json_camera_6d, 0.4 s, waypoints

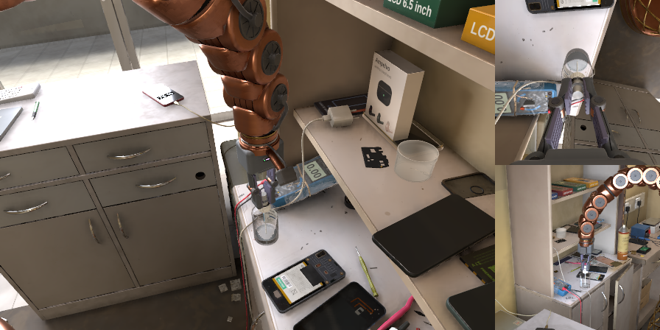R 31 62 662, 8 79 61, -89 34 -32, 15. Camera 1266, -8 -79 -61
{"arm": {"position": [0.031, 0.062, 0.662], "rotation": [0.455, 0.517, -0.725, -0.887, 0.337, -0.316], "gripper": 0.015}}

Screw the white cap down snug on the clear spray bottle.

{"arm": {"position": [0.031, 0.066, 0.664], "rotation": [-0.349, 0.599, -0.721, -0.934, -0.157, 0.321], "gripper": 0.009}}
